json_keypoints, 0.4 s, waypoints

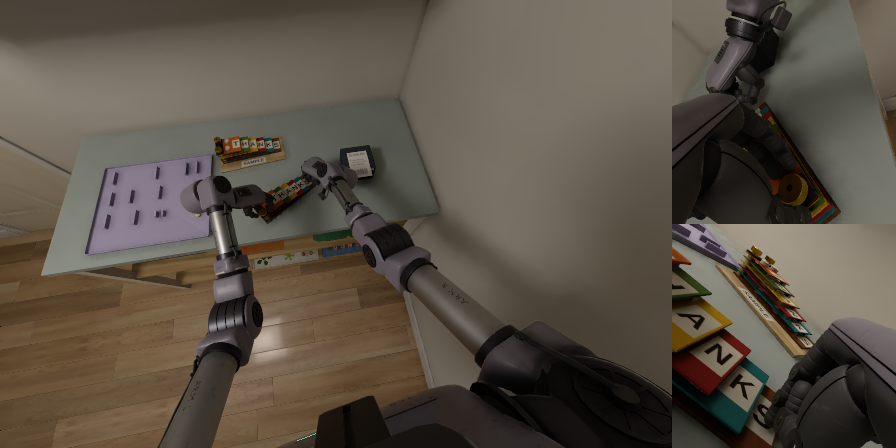R 721 -54 16, 30 20 -93, 78 51 35, 0, tips 21 44 80, 20 38 120, 5 43 75, -11 40 66, -27 37 60. L 596 133 77, 0 0 -100, -32 95 0, 33, tips 16 -22 125, 23 -71 126, 5 -71 125, -11 -40 63, -27 -37 57. Base. Head -17 69. Camera 214 -16 785, 35 -11 -93, -29 -96 0
{"right": {"points": [685.8, -77.6, 127.8, 713.5, -59.2, 12.1, 729.1, -48.9, 19.2], "thumb": [21.0, 44.2, 80.4], "index": [19.6, 37.6, 119.7], "middle": [5.0, 43.2, 74.5], "ring": [-11.3, 39.9, 66.2], "little": [-27.0, 37.4, 59.5]}, "left": {"points": [596.0, 132.5, 197.0, 588.0, 158.0, 77.1, 605.0, 107.6, 77.0], "thumb": [15.9, -22.4, 124.6], "index": [22.6, -70.6, 125.5], "middle": [5.0, -70.6, 125.1], "ring": [-11.3, -39.5, 63.1], "little": [-27.0, -37.3, 57.3]}, "base": [0.0, 0.0, 0.000], "head": [-0.299, 1.201]}

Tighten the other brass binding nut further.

{"right": {"points": [682.0, -77.3, 121.6, 709.5, -59.2, 5.8, 725.1, -49.0, 12.8], "thumb": [20.5, 44.2, 80.7], "index": [19.7, 42.0, 122.1], "middle": [5.0, 43.5, 74.8], "ring": [-11.1, 39.9, 66.1], "little": [-26.9, 37.4, 59.5]}, "left": {"points": [593.9, 132.2, 200.6, 585.9, 156.8, 80.6, 602.8, 108.2, 80.6], "thumb": [15.4, -23.2, 124.6], "index": [22.7, -70.4, 125.6], "middle": [5.0, -70.0, 125.3], "ring": [-11.3, -40.0, 65.8], "little": [-27.1, -37.7, 59.5]}, "base": [0.0, 0.1, 0.000], "head": [-0.296, 1.201]}
